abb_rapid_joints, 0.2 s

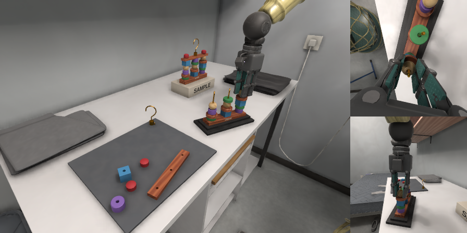R joints 145 50 19 129 -75 -54 -3, 558 -324 912, -1 0 -100, 82 -57 -1, 27. Torso joints 612. Camera 457 412 1204, 41 -75 -52, -87 -49 1
MoveAbsJ [145.3,50.2,18.5,128.5,-75.0,-53.8,-2.9], vmax, fine, tool0;
g_MoveTo 26.9;
Set_torso [612.0];

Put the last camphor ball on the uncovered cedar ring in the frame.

MoveAbsJ [145.3,50.3,18.5,128.5,-74.9,-53.9,-3.6], vmax, fine, tool0;
g_MoveTo 42.1;
